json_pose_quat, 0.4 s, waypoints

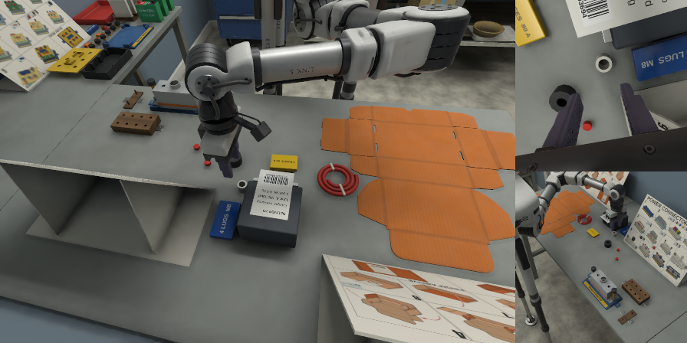R 677 -154 93, -1 0 -100, 100 -6 -1, 44. Base. Camera 996 -6 524, -57 -16 -81, -18 98 -7
{"arm": {"position": [0.677, -0.154, 0.093], "rotation": [0.002, -0.727, -0.686, 0.003], "gripper": 0.044}, "base": [0.000, 0.000, 0.000]}

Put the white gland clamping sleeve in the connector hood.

{"arm": {"position": [0.686, -0.137, 0.028], "rotation": [0.000, -0.717, -0.697, 0.002]}}
